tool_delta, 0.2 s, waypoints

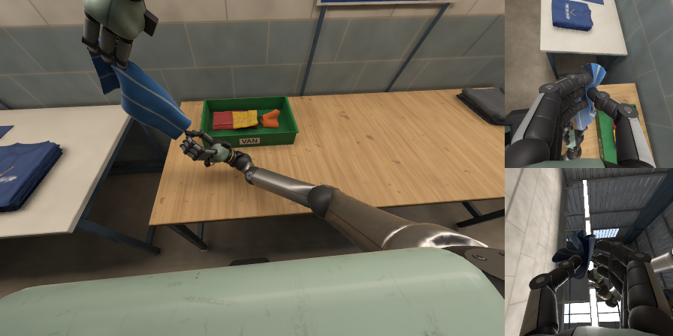R -212 406 401, -74 -67 -8, 9 1 -100, 22, tips 0 -21 144, 23 21 146, 0 19 146, -23 20 146. L -293 152 403, -67 71 21, 9 -20 98, 0, tips 0 6 143, 23 -5 145, 0 -12 147, -23 -6 145. Base. Head -5 55. Camera 658, 0 82 57, 100 0 0

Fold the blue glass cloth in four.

R500501516500500500494t500503500i500497500m500497500r500496500 L500500500500500500499t500494498i500499500m500507498r500501499 B500500500
